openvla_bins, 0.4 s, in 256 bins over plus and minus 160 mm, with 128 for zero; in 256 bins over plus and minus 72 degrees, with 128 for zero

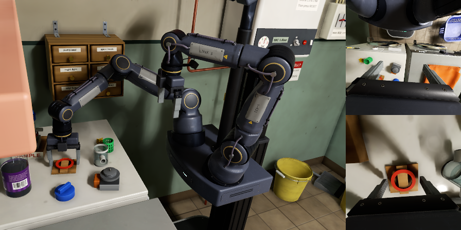R -428 185 1197, -10 89 44, 97 -1 24, 90. L -18 -29 1038, -10 89 44, 43 44 -79, 110. Base. Camera 765, 10 -89 -44

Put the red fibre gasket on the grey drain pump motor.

128 128 128 128 128 128 151 128 128 128 128 128 128 255 128 128 128
